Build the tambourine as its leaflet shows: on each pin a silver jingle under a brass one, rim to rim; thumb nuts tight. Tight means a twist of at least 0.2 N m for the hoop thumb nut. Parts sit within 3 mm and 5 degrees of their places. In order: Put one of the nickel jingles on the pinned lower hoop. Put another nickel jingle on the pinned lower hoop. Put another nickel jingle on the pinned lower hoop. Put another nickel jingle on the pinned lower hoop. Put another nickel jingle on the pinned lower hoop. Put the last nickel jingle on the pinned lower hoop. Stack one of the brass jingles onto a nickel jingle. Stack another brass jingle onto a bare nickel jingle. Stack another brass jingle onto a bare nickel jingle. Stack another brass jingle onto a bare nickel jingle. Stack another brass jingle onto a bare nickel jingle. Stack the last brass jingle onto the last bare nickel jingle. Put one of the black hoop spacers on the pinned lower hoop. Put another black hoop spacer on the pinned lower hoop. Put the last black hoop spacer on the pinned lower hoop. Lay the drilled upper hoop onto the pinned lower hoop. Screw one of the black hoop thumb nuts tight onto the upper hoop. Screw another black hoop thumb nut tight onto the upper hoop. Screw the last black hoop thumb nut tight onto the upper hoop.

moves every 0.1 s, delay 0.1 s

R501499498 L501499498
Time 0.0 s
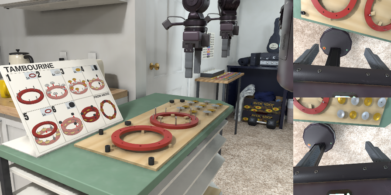C513 R585513516500600500540500592110e657433497 L536523444500600500540500592110e514446374

B501497498
B504488493
B508476487
B511465482
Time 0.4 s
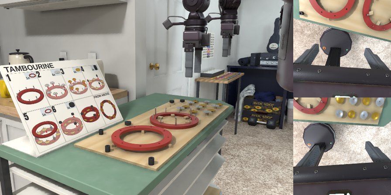C513 R587512518500600500541500591110e658433499 L537523447500600501541500591110e514446377

B513457478
B515452475
B516451473
B515453474
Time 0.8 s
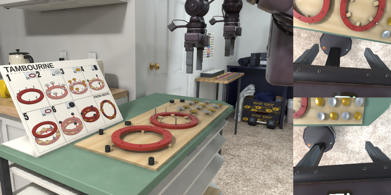C513 R598513542500600499548500588110e667433514 L544523474500600500547500588110e515446402

B513458477
L499499495 B510465481
R500498496 B507475487
B504487493
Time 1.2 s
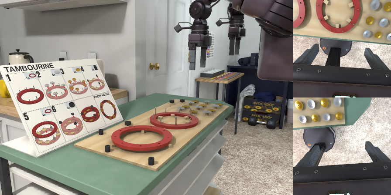C513 R611513561500600499553500585110e679433529 L552523497500600500553500585110e518446428

hold
hold
hold
hold
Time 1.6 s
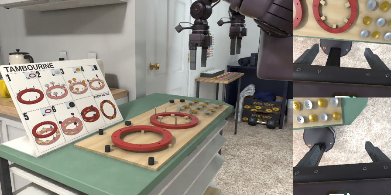C513 R612512562500600500554500584110e681433532 L552523498500600500554500584110e519446433

L503500503
hold
hold
hold
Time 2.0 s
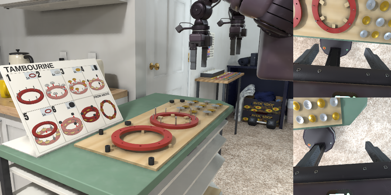C513 R612513563500600499554501584110e680433532 L553523499500600500554500584110e520446434

hold
hold
L497501496500492500460e500497497
L493503492500483500460e500492491
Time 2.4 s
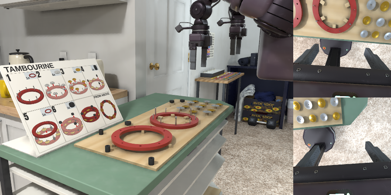C513 R612513562500600500554500584110e680433532 L552523498500600500552500585110e519446433

L486506485500470500460e500484482
L479509480500459500500e501478476
L476509477501453500500e499483475
L476509476501451500500e495492476
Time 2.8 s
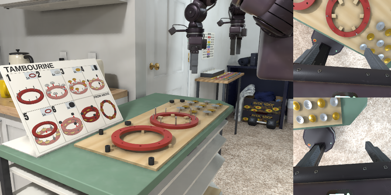C513 R612513563500600500554500584110e680433532 L545527492500600500504500600110e519440426

L477510477500450500500e492500478
L477510478500450500460e488508480
L476510478500450500460e485513479
L476511477500451500460e491506479
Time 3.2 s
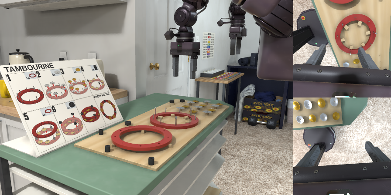C513 R612513563500600500554500584110e680433532 L534531483500600500434500575071e515439415

L476511476500451500460e494504478
L477509477500451501500
L477510477500450501500
L476510477500450500500
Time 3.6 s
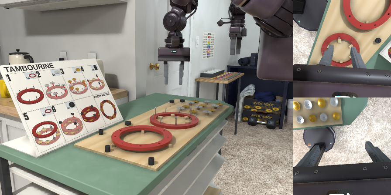C513 R612513562500600500554500584110e681433532 L524536473500600500400500508033e511443405

L476510477500451500500e497505479
L476510477500451500500e499502481
L477510477500450501500e496510480
L477510477500450501500e495514480
